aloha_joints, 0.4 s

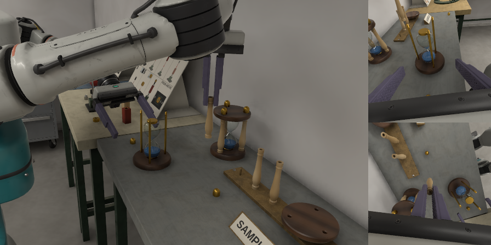R joints 110 25 -94 72 105 -99 -5, 538 -152 211, 1 -1 -100, -79 61 -1, 13. L joints 87 59 -107 109 -36 33 -77, 438 64 74, 7 -86 -50, -100 -8 0, 128. Torso joints 372. Base. Camera 65 -721 453, 53 76 -38, 83 -56 4
[1.520, 1.024, -1.876, 1.895, -0.624, 0.570, -1.339, 1.00, 1.921, 0.439, -1.647, 1.258, 1.837, -1.736, -0.083, 0.10, 0.372, 0.000, 0.000, 0.000]

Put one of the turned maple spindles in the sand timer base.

[1.521, 1.024, -1.877, 1.896, -0.625, 0.570, -1.339, 1.00, 2.033, 0.368, -1.567, 1.454, 1.985, -1.787, 0.221, 0.00, 0.373, 0.000, 0.000, 0.000]
